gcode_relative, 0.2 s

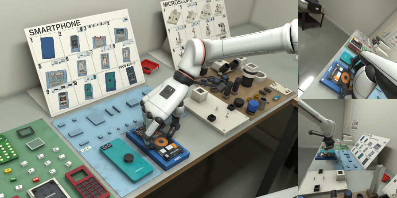R 402 365 36, -1 0 -100, -35 94 0, 36, tips 21 27 164, 22 107 166, 9 63 91, -14 60 82, -31 58 74. Base. Camera -299 764 740, 74 -36 -57, -36 -93 11

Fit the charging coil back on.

G91 G1 X0.0 Y0.0 Z0.0 A0.0 B0.0 C0.0 S36.6
M100 (thumb) -0.3 -0.7 1.0
M100 (middle) 0.0 -1.1 10.0
M100 (ring) 0.2 -4.3 5.2
M100 (little) 0.5 -3.0 5.1
